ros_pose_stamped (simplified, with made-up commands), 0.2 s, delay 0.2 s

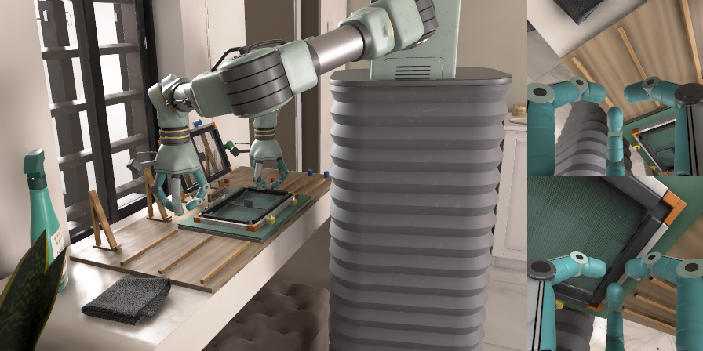R 396 -149 53, 0 0 -100, -26 -97 0, 24, tips 0 -19 133, 17 10 133, -17 10 133. L 487 305 143, 0 0 -100, 97 -25 0, 22, tips 0 19 133, 16 -10 133, -17 -10 133. Base. Camera 114 1224 504, 20 -94 -28, -98 -20 -3
right_pose: {position: {x: 0.3961, y: -0.1488, z: 0.0533}, orientation: {x: -0.991, y: 0.131, z: 0.001, w: 0.000}}
right_gripper: {position: 0.0235}
right_thumb: {thumb_x: 0.0000, thumb_y: -0.0191, thumb_z: 0.1330}
right_index: {index_x: 0.0174, index_y: 0.0104, index_z: 0.1334}
right_middle: {middle_x: -0.0174, middle_y: 0.0097, middle_z: 0.1331}
left_pose: {position: {x: 0.4872, y: 0.3055, z: 0.1433}, orientation: {x: 0.791, y: 0.612, z: 0.000, w: 0.001}}
left_gripper: {position: 0.0224}
left_thumb: {thumb_x: 0.0000, thumb_y: 0.0190, thumb_z: 0.1328}
left_index: {index_x: 0.0165, index_y: -0.0096, index_z: 0.1331}
left_middle: {middle_x: -0.0169, middle_y: -0.0098, middle_z: 0.1330}
base: {forward: 0.0000, left: 0.0000, turn_left: 0.000}

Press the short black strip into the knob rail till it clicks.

right_pose: {position: {x: 0.3975, y: -0.1451, z: 0.0481}, orientation: {x: -0.991, y: 0.131, z: 0.001, w: 0.000}}
right_gripper: {position: 0.0229}
right_index: {index_x: 0.0167, index_y: 0.0099, index_z: 0.1327}
right_middle: {middle_x: -0.0174, middle_y: 0.0099, middle_z: 0.1334}
left_pose: {position: {x: 0.4871, y: 0.3054, z: 0.1432}, orientation: {x: 0.791, y: 0.612, z: 0.000, w: 0.001}}
left_thumb: {thumb_x: 0.0000, thumb_y: 0.0189, thumb_z: 0.1328}
left_index: {index_x: 0.0166, index_y: -0.0096, index_z: 0.1333}
left_middle: {middle_x: -0.0168, middle_y: -0.0099, middle_z: 0.1330}
